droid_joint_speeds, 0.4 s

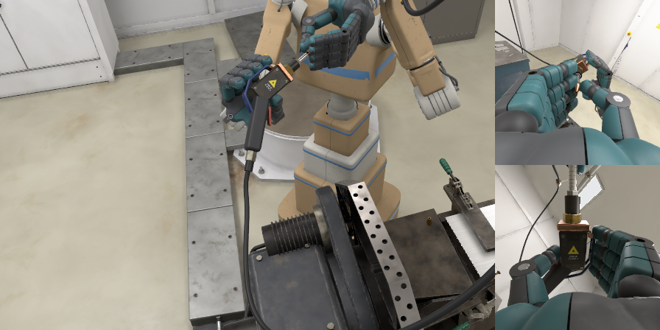R joints 74 -7 44 148 -42 -100, 724 195 1415, 26 63 73, -3 -75 66, 55, tips 0 -44 180, 43 37 183, 14 37 183, -14 37 183, -43 37 183. L joints 71 55 124 51 -101 142, 575 237 1447, 96 -18 -23, -12 -96 23, 3, tips 0 18 180, 43 -11 183, 14 -11 183, -14 -11 183, -43 -11 183. Torso joints 489. Camera 1391 771 2017, -51 -51 -69, -62 78 -11

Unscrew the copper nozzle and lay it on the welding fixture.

[0.00, 0.00, -0.01, -0.01, -0.01, 0.01, 0.74, 0.000, 0.000, 0.000, 0.000, 0.000, 0.000, 0.000, 0.000, 0.000, 0.000, 0.000, 0.000, 0.000, 0.000, 0.000, 0.00, 0.02, 0.01, 0.02, 0.00, 0.01, 1.00, 0.000, 0.000, 0.000, 0.000, 0.000, 0.000, 0.000, 0.000, 0.000, 0.000, 0.000, 0.000, 0.000, 0.000, 0.000, 0.000]
